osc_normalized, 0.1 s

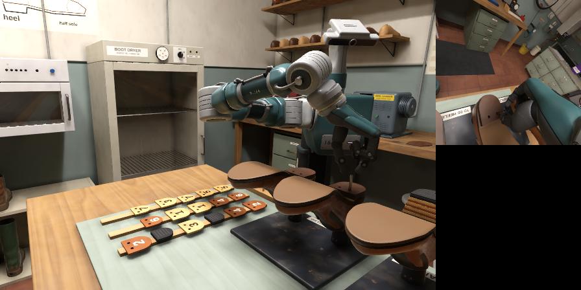R 522 -125 1027, 1 0 -100, 15 99 1, 6, tips 15 32 124, 16 61 125, 6 44 74, -10 40 66, -22 39 59. Base. Camera 1098 -396 1208, -97 -2 -23, -3 100 1

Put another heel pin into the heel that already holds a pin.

[-0.111, -0.057, 0.021, 0.000, 0.000, 0.000, 0.88, 0.000, 0.000, 0.000, 0.000, 0.000, 0.000, 0.000, 0.000, 0.000, 0.000, 0.000, 0.000, 0.000, 0.000, 0.000, 0.000, 0.000, 0.000]
